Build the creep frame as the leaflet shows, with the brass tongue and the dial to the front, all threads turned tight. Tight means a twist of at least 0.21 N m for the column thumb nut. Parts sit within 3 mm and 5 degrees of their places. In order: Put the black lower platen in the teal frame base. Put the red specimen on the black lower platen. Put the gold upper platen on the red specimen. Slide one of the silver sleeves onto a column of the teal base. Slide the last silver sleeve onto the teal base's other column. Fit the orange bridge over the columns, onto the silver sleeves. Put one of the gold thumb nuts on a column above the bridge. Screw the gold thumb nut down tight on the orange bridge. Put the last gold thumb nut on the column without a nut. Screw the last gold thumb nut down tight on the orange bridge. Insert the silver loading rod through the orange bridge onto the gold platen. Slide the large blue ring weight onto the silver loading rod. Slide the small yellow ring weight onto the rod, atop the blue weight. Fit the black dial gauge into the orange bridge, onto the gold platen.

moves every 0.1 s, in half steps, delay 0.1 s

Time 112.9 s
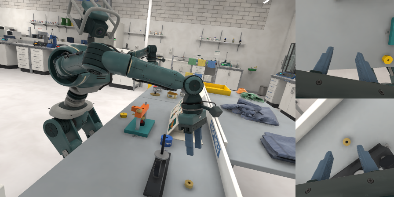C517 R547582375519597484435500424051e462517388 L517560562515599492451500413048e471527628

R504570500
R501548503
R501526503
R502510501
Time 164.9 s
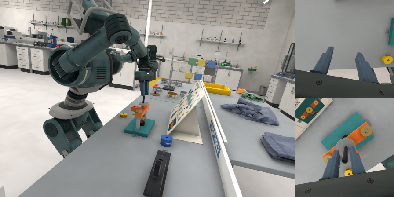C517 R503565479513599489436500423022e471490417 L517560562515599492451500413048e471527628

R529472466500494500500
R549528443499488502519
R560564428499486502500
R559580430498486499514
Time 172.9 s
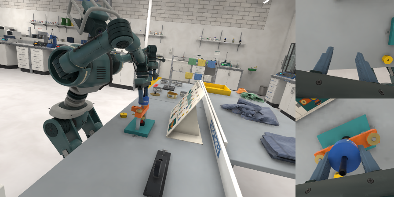C517 R503576479516598492459499409055e473495416 L517560562515599492451500413048e471527628

hold
R498502499500502500515
hold
hold
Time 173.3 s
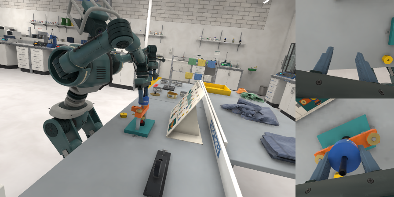C517 R503576479516598492459500409055e473495416 L517560562515599492451500413048e471527628

hold
hold
hold
hold
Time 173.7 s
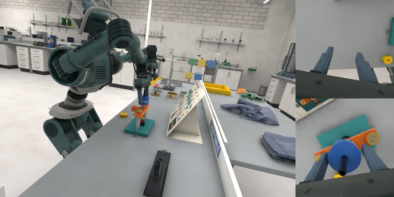C517 R503576479516598492459499409070e473495416 L517560562515599492451500413048e471527628

R500474500 L491496488498518499500
R500444500 L480490475499540497503
R500426500e473468494 L471484462499558497500
R499418497e471466495 L466484455497570498503
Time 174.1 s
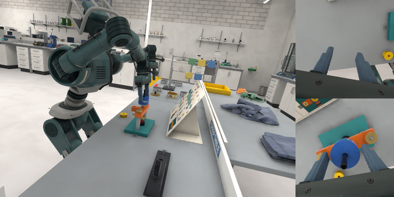C517 R503571479516598492459499409070e472493416 L515559560514598489439500420050e471526627

R495418488e468472484 L461486452495576497500
R488428470e463480469 L459490451495578497500
R477458436e452494440 L459498451497580498500
R466488406e441510415 L459508451496580500504
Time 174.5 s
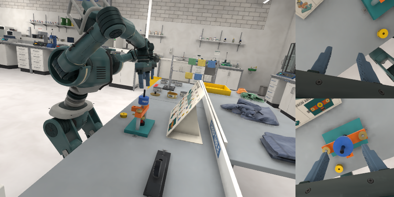C517 R502554476516598492458499409070e464486412 L507557550508598481407501464053e473523626

R462508390e431524404 L459516451495578501500
R460516386e423534405 L460522454495578501500
R459518388e418542411 L459528455495578501500
R460518389e412550417 L459534455495576501504
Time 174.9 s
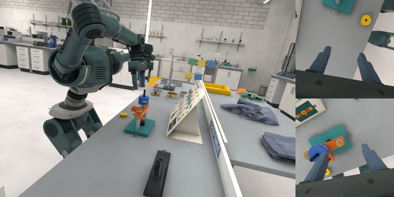C517 R495553457516598492459500409070e450491392 L499559541496597477401500515057e479520622

R461518387499500502500e405560424 L460540458496574502500
R460516389e403566437 L461544459496574502500
R459516388e398576445 L463550460496572502500
R461516392500500500500e400582458 L464554463496570502503
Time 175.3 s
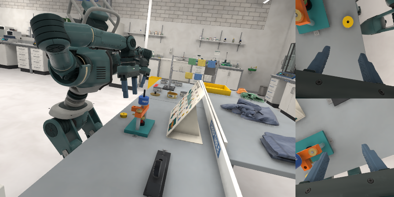C517 R486557430516598493459500409070e429504375 L489568530480596481430500571061e489516614

R463516400e411578474 L464558463498570503500
R469514410e423566485 L464560463498570503500
R477510431 L466564464500568504500
R485506454 L468566468500566504503e558520409
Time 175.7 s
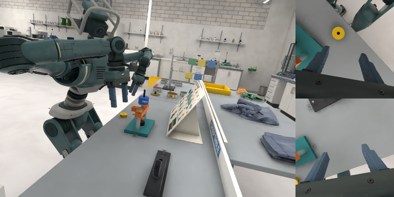C517 R478561409516598493459501409070e409521369 L482580522471595493476500597064e503516600

R492502477 L470562471500560504500e548524410
R498500492 L474556473498552503500e537526417
L482544480499540502500
L488530489500526500500
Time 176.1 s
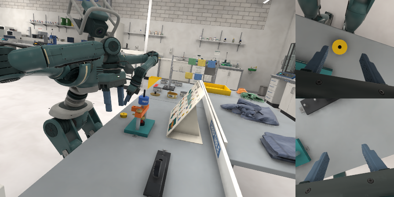C517 R476561402516598493459500409070e404525368 L475594515467594507521500598067e514521580

L495516493500514500500
hold
hold
hold
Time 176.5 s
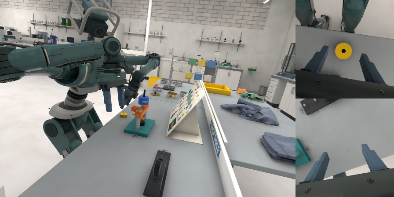C517 R476561403516598493459500409070e405525368 L474598514468594512534500594067e516524574

L499522502
L499544502
L497556501
L500556500
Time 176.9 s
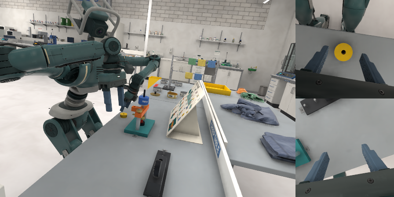C517 R476561403516598493459500409070e405525368 L474604514468594512533500594067e517526573

L499550502
L500538500
L500520500
hold
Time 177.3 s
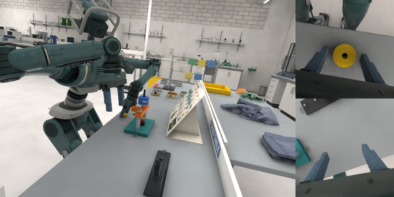C517 R476561403516598493459500409070e405525368 L473614514468594512533500594067e518533571

L500500500
hold
L500500500500500500466
hold
hold
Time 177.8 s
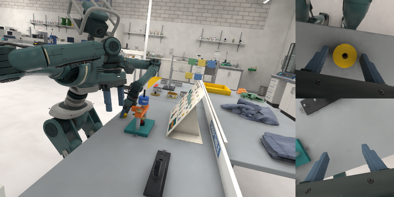C517 R476561403516598493459500409070e405525368 L473614514468594511533500594062e518534571

hold
hold
hold
L500494500
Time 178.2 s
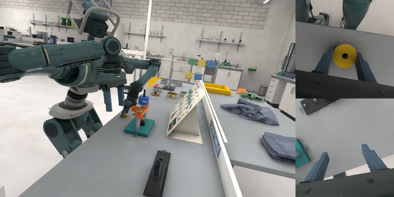C517 R476561403516598493459500409070e405525368 L473614514468594511533500594045e518534571

L501468498e500472504
L506438494500498500500
L513408485500494500500
L518392478500490500500
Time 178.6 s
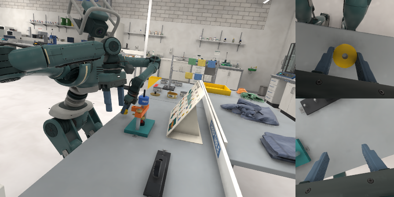C517 R476561403516598493459500409070e405525368 L474605513468594511532500595045e517529572

L524382470500486500500
L528382468502484501500e487438502
L530382464499484502500e485440498
L531384463499484502500e485446494
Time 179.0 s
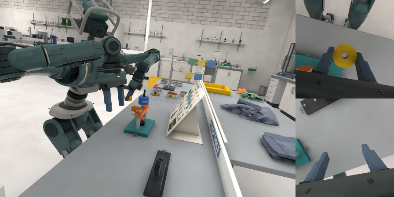C517 R476561403516598493459500409070e405525368 L479583508467594508523500597045e515516574

L536386458500482500500e486448485
L539392453500480500500e488454477
L548406442500474500500e491462464
L557426434500470500500e494470455
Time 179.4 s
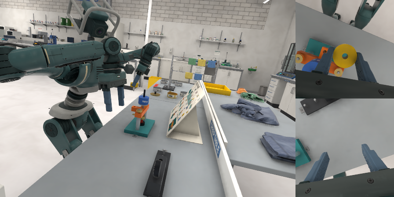C517 R476561403516598493459500409070e405525368 L488556497466594503508500600045e512505571

L562462429500468500500e500484449
L558496432500470500500e505498452
L544522452500478500500e507510465
L525530473498488499500
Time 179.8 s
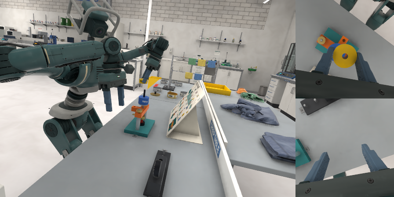C517 R476561402516598493459500409070e405525368 L500549483466594496486499599045e512501560

L510522490498494499500
L504508498
hold
hold
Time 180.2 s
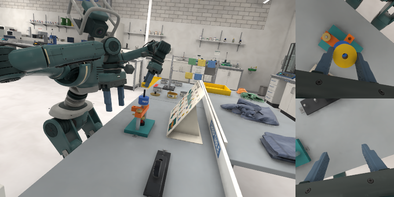C517 R476561403516598493459500409070e405525368 L503553481466594494482500598045e513503558

L500502500
L500506500
L498510499501500498500
L498510499
L500508500
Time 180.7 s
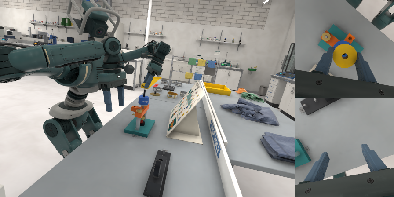C517 R476561403516598493459500409070e405525368 L502555481467594494482500598045e513504558

L500508500
L500510500
L500510500
L500510500
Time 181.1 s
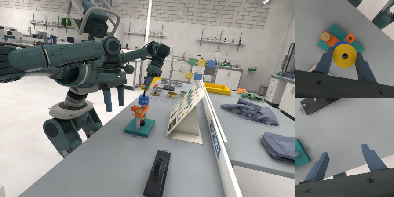C517 R476561403516598493459500409070e405525368 L502557480467594494482500598045e513504558

L500510500
L500508500
L500508500
L500510500
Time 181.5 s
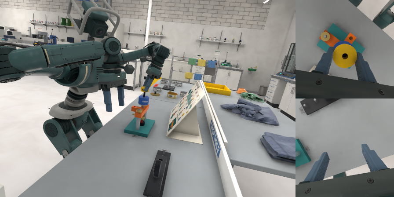C517 R476561403516598493459500409070e405525368 L502559480467594494482500598045e514506558

L500510500
L500510500
L500508500
L500508500
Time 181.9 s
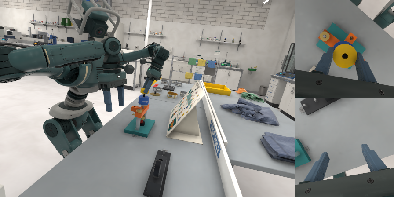C517 R476561403516598493459500409070e405525368 L502562480467594494482500598045e514507558

L500510500
L500510500
L500510500
L500508500
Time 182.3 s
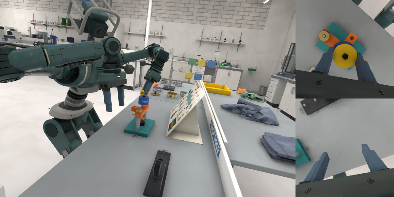C517 R476561403516598493459500409070e405525368 L502564480467594494482500598045e515508558

L500508500
L500508500
L500510500
L500510500
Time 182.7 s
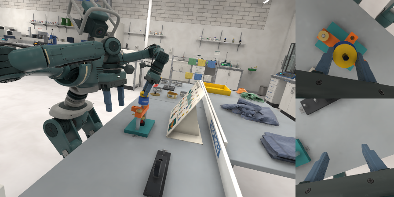C517 R476561403516598493459500409070e405525368 L502566480467594494482500598045e515509558

L500510500
L500506500
L500498500
hold
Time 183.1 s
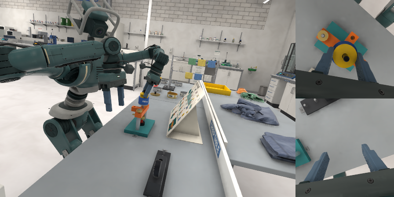C517 R476561403516598493459500409070e405525368 L502567480467594494482500598045e515510558

hold
hold
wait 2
L500498500500500500513
L500500500
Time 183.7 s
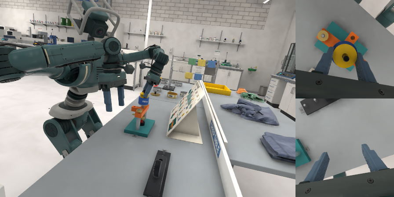C517 R476561403516598493459500409070e405525368 L502567480467594494482500598045e515510558

hold
hold
hold
hold
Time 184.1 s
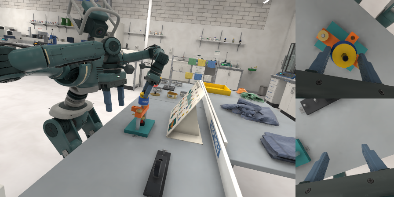C517 R476561403516598493459500409070e405525368 L502567480467594494482500598058e515510558

hold
hold
hold
R519508483500498500500 L500472500
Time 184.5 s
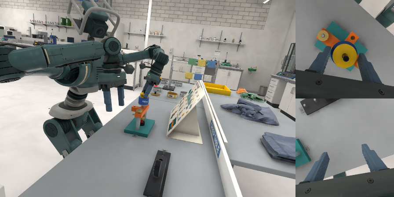C517 R476561403516598493459500409070e405525368 L502567480467594494482500598058e515510558

R540518463500496500500 L499444502
R560528445500492500500 L501426510501500498500
R573534434500490500500 L505426528502498497500
R582536427500490500500 L513452565501498494500e484472560
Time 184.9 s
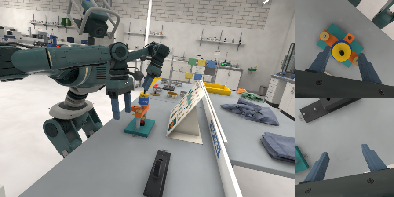C517 R484565396516599494462500408070e407524368 L502557481468594494482500598058e514506559

R583536425498490499503 L517486598502498489500
R585536425498490499500 L520506618503498488500
R583536425499490497500e562482508 L520514620504498486500
R575534430499490497500 L522518621504498486500e462516610
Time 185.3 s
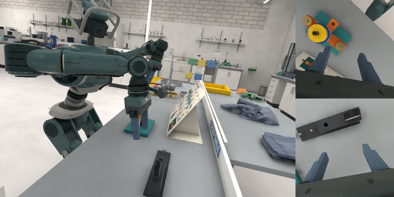C517 R501573380516599495469500405073e419521369 L505552500475597495480500598058e510503576

R566528439498492499500 L521518623504498486500e454522607
R550520457498494499500 L520516620504498486500e448528602
R536514470499496497500 L522516621505498487500e442536596
R518506485 L522516621505498487500e437546593
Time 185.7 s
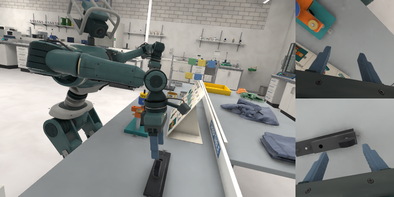C517 R515579367516599496475500403073e431519371 L510556526485599496478501598058e500508600

R505502496 L520516620504498486500e430550584
L520516613504498486500e428544572
L517514598504498489500e439544553
L514510575505498491500e453536537
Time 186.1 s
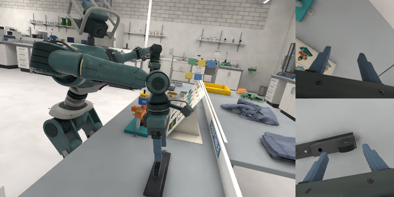C517 R518580365517598496476500403073e433519372 L513559551495600498477501597058e485518618

L509506552503500495500
L506502526502500497500
hold
hold
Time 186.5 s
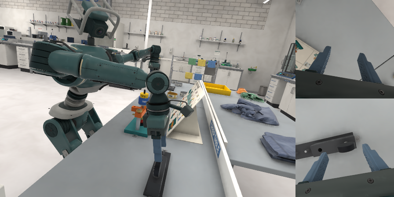C517 R518580365517598496476500403073e433519372 L515561563500600500476500597058e477524624

hold
R500524500500498500500
R499550497
R499560497
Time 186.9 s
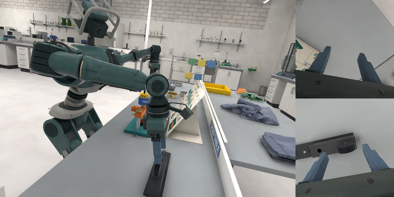C517 R518582366517598496476500403073e433520372 L515561563500600500476500597058e477524624

R501558498
R500552500
R500542500
R500522500
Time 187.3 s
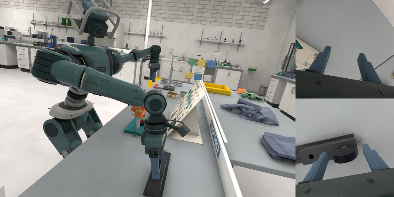C517 R518596365517598496476500403073e435524371 L515561563500600500476500597058e477524624

hold
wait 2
R500500500
R500500500500500500467
hold
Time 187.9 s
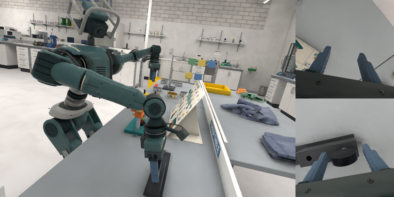C517 R518597365517598496476500403073e435525371 L515561563500600500476500597058e477524624

hold
hold
hold
hold
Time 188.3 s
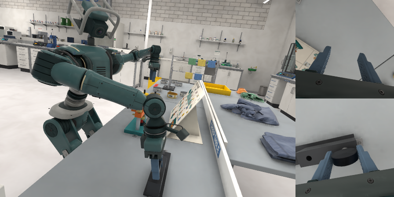C517 R518597365517598496476500403049e435525371 L515561563500600500476500597058e477524624

R500486500
R500458500
R501424503
R496398507
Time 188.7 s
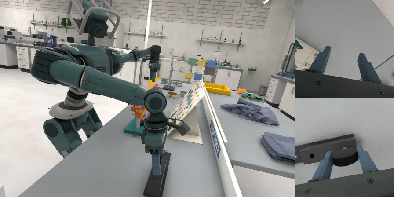C517 R518591365517598496477500403049e434524371 L515561563500600500476500597058e477524624

R486392524e480462502
R472402548
R459422571
R451442589
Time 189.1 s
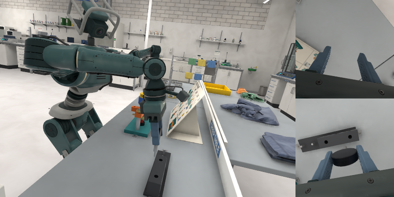C517 R513570373518598496476500403049e429517371 L515561563500600500476500597058e477524624

R446464598
R442476603
R440482607
R442484608e489486503
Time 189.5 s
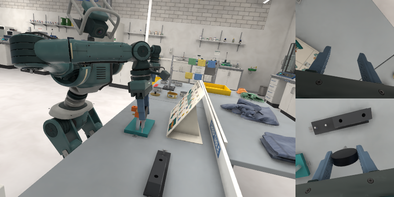C517 R501562394518598495476499403049e422516370 L515561563500600500476500597058e477524624

R448486609
R452488611
R458490617
R466492619e546450524
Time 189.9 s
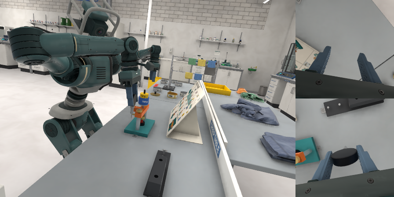C517 R491559414518598495476499403049e421512371 L515561563500600500476500597058e477524624

R475496622e561438535
R482498626e575432550
R495504624e587436565
R508508625e595440579
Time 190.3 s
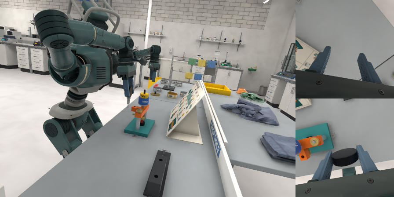C517 R485558439517598495476499403049e434499379 L515561563500600500476500597058e477524624

R517510626e599448592
R524512625e594460601
R525518616e582474601
R523524604
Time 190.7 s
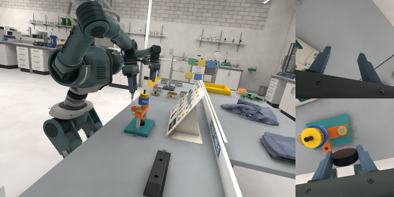C517 R488559465517598495476499403049e454488398 L515561563500600500476500597058e477524624

R517528582
R510534550 L500500500
R505528524
R502514508
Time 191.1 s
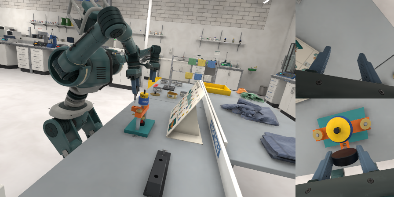C517 R491566482517598495476499403049e466486415 L515561563500600500476500597058e477524624

hold
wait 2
R500502500
R500506500
R500510500
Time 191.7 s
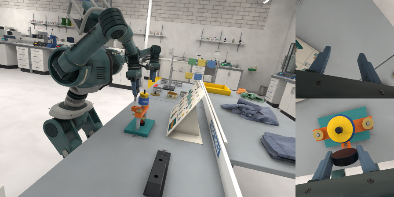C517 R491567482517598496476500403049e467487415 L515561563500600500476500597058e477524624

R500512500499500502500
R500512500
R500510500
R500510500
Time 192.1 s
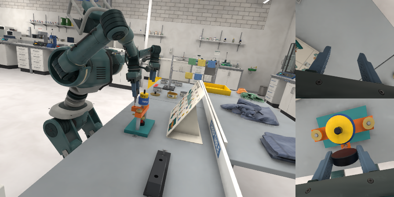C517 R491569482516599495476499403049e468488416 L515561563500600500476500597058e477524624

R500512500
R500512500
R500510500
R500510500
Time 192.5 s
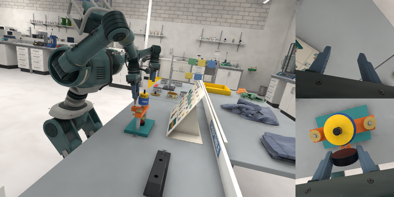C517 R491572482516599495476499403049e469489417 L515561563500600500476500597058e477524624

R500510500
R500510500
R500512500
R500512500
